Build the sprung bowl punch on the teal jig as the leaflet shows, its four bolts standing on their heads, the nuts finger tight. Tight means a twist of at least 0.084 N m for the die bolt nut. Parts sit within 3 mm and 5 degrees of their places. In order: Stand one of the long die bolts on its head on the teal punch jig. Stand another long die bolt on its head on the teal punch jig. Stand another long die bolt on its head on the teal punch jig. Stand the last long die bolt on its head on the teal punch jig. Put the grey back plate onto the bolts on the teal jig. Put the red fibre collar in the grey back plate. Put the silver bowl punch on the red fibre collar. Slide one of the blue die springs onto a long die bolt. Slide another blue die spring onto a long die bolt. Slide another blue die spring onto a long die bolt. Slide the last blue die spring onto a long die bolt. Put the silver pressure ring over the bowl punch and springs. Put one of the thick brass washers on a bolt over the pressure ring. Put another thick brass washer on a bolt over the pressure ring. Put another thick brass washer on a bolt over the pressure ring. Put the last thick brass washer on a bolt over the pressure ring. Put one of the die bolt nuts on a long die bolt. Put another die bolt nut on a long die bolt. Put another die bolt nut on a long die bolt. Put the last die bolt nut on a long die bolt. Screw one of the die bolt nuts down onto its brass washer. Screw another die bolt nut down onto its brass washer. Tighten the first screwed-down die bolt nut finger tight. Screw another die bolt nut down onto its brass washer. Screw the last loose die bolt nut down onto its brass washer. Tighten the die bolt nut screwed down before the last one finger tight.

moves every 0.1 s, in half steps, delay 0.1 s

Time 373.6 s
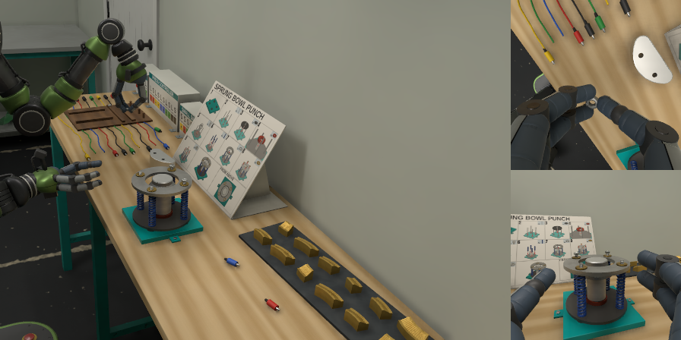C526 R411655548595483524523491403086t500448646i512551646m488551647e365628439 L415644633488599503598512486001t500509644i512491646m488491645e347649616

L542490369498522498500
L544492369500522500500
L544494369498522498500
L544496369498520500500
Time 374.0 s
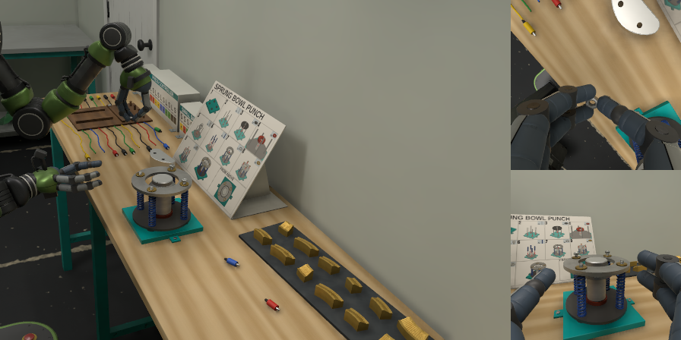C526 R411655548595483524523491403086t500448646i512551646m488551647e365628439 L423642610489599504596512473001t500509644i512491646m488491645e353647608

L542498369498520498500
L542500369500520498500
L542504369500522498500
L543506371500522500500
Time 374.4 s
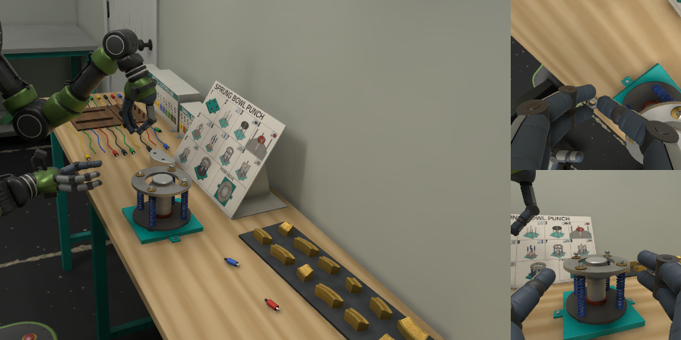C526 R411655548595483524523491403086t500448646i512551646m488551647e365628439 L431642588489599505592512462001t500509644i512491646m488491645e358644599

L543508371498520500500
L545510371498520498500
L543514371498520498500
L543518371498520498500
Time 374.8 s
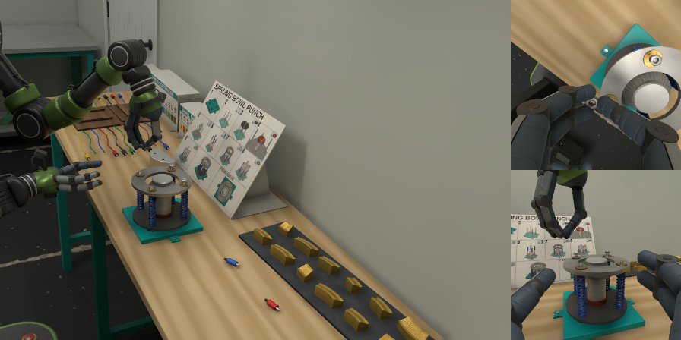C526 R411655548595483524523491403086t500448646i512551646m488551647e365628439 L439644565490599506586512451001t500509644i512491646m488491645e363639589

L539522376500520498500
L538522382500520498500
L530522405500516498500
L523518431498512498500
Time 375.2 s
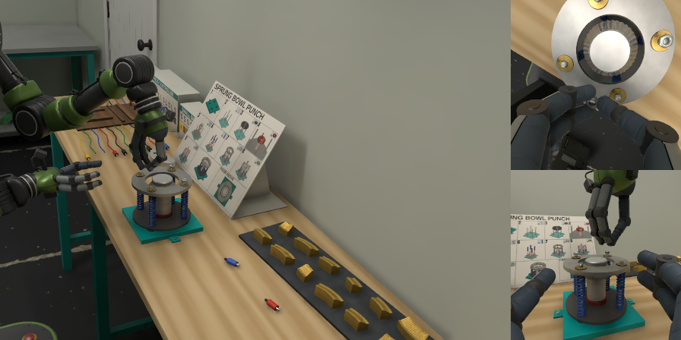C526 R411655548595483524523491403086t500448646i512551646m488551647e365628439 L446648545490599508580512441001t500509644i512491646m488491645e367633580

L510512464
L504506485
hold
hold
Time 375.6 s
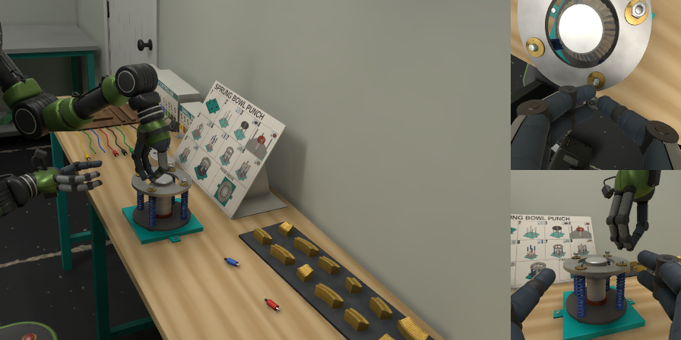C526 R411655548595483524523491403086t500448646i512551646m488551647e365628439 L447650540491599507579511439001t500509644i512491646m488491645e368632578

L496498501
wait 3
L494498503
hold
hold
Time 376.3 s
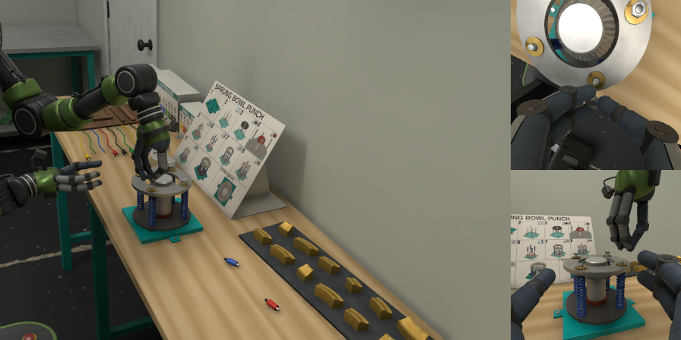C526 R411655548595483524523491403086t500448646i512551646m488551647e365628439 L447650540491599507579511439001t500509644i512491646m488491645e368632578

hold
L498498502
hold
hold
L501514506
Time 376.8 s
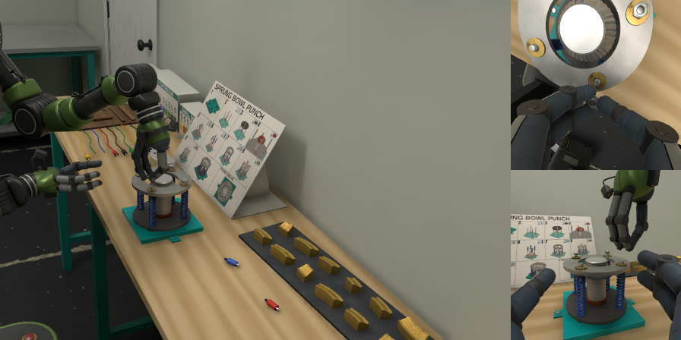C526 R411655548595483524523491403086t500448646i512551646m488551647e365628439 L447650540491599507579511439001t500509644i512491646m488491645e368632578

L506528511t500494498m500507498
L506536513
L506530509
L501522506
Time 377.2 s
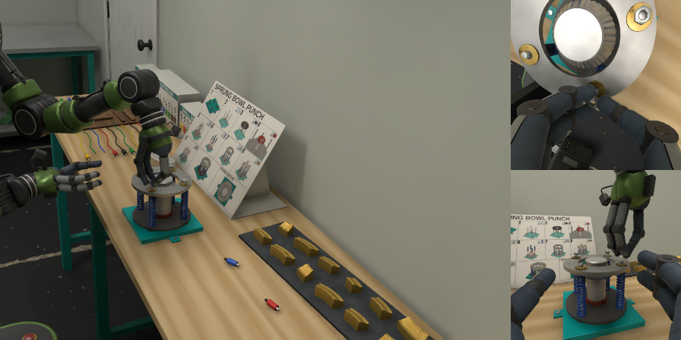C526 R411655548595483524523491403086t500448646i512551646m488551647e365628439 L448655542491599507579511439001t500510644i512492645m488492646e367633579

L498516502
hold
hold
hold
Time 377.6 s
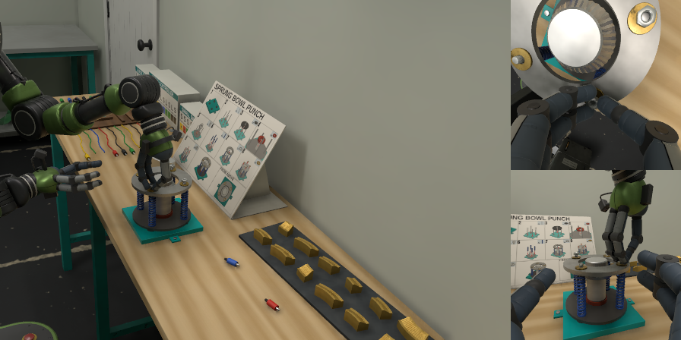C526 R411655548595483524523491403086t500448646i512551646m488551647e365628439 L449657542491599507579511439001t500510644i512492645m488492646e366634580

L496500499500536500500
L494502499500572500500
L493500497500602500500t500492497i500506498m500505498
L494500499500610500500
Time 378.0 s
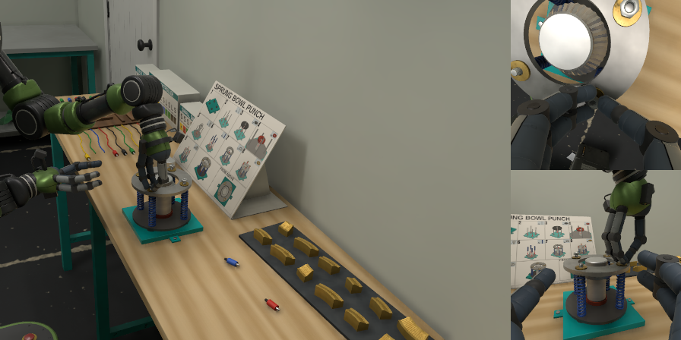C526 R411655548595483524523491403086t500448646i512551646m488551647e365628439 L448657542494599510555512418001t500510644i512492645m488492646e368633580

L494500499500610500500
L494500499498604500500
L494496499498574500500
L496492501498540500500
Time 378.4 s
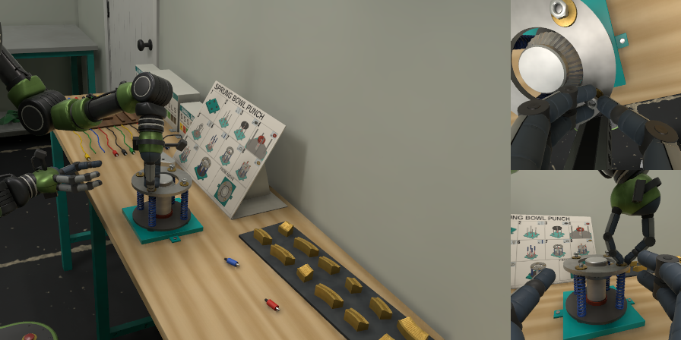C526 R411655548595483524523491403086t500448646i512551646m488551647e365628439 L448657542500599511499511401001t500509644i512492646m488491646e371630581

hold
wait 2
L496496501t500494498i500506498m500505498
L496500501t500498499i500502499m500502499
Lt500501500i500499500m500499500
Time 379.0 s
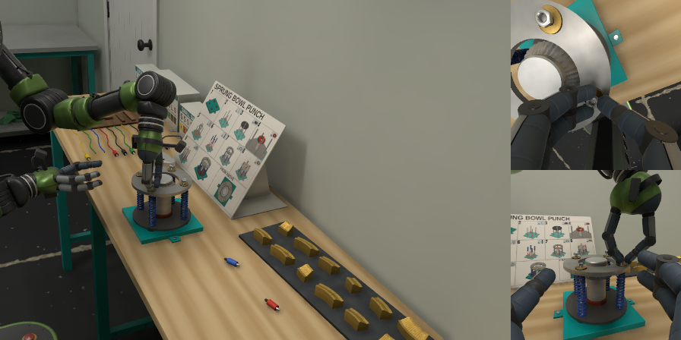C526 R411655548595483524523491403086t500448646i512551646m488551647e365628439 L448657542501599511494511401003t500511645i512491646m488490646e372629581

Lt500502500i500498500m500498500
Lt500503500i500497500m500496500
Lt500504500i500496500m500496500
Lt500503500i500496500m500496500
Lt500501500
L498486500t500501500i500498500
